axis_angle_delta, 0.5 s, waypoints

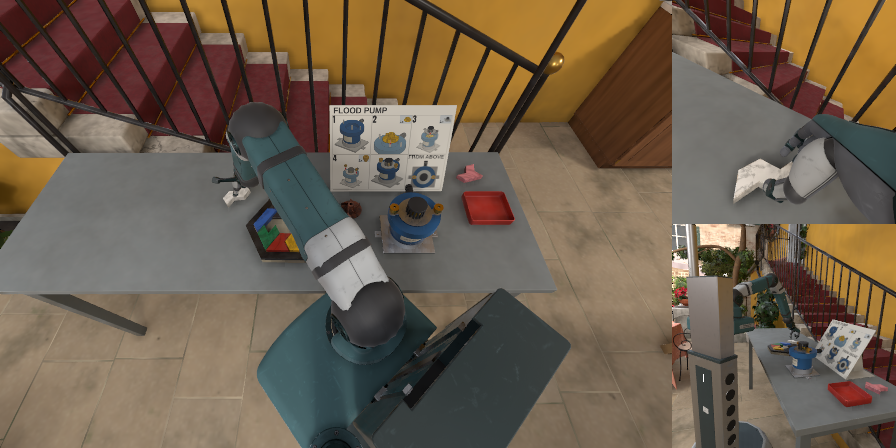R 731 -46 51, 24 34 -91, 81 -58 0, 24, tips 15 19 124, 15 74 125, 6 44 74. Base. Head -41 57. Camera -8 127 853, 40 -36 -84, -66 -75 0

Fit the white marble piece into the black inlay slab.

position: -0.3 0.3 -3.0; rotation: 0.67 -0.54 -0.52 1.6; gripper: 2.7; thumb: 0.0 -0.2 0.1; index: 0.0 0.2 0.1; middle: 0.0 0.0 0.1
base: 0.0 0.0 0.0
head: 0.2 0.0
